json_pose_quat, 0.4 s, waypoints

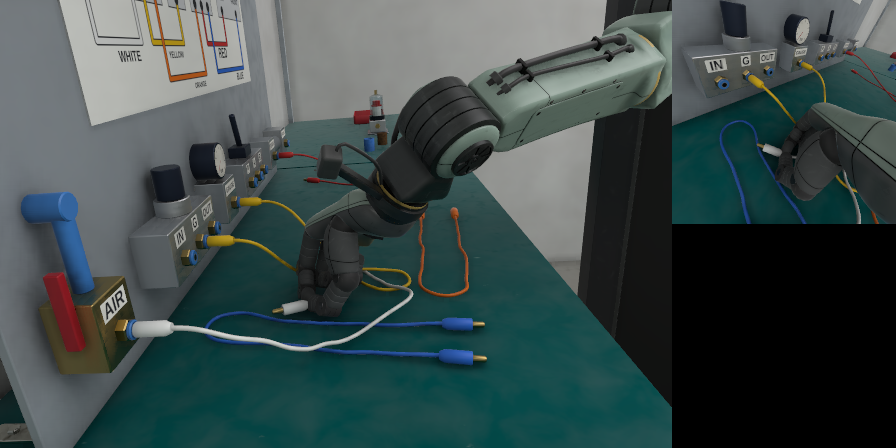R 427 -233 -3, 40 -8 -91, -35 -93 -7, 0, tips 22 50 128, 25 65 129, 8 53 78, -13 51 69. Base. Camera 721 157 280, -62 -71 -34, -73 68 -8
{"arm": {"position": [0.427, -0.233, -0.003], "rotation": [0.005, 0.961, -0.181, 0.210], "gripper": 0.000, "thumb": [0.022, 0.050, 0.128], "index": [0.025, 0.065, 0.129], "middle": [0.008, 0.053, 0.078], "ring": [-0.013, 0.051, 0.069]}, "base": [0.000, 0.000, 0.000]}

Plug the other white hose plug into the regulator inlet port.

{"arm": {"position": [0.427, -0.233, -0.004], "gripper": 0.018, "thumb": [0.022, 0.029, 0.130], "index": [0.022, 0.082, 0.131], "middle": [0.008, 0.053, 0.088], "ring": [-0.013, 0.048, 0.079]}}
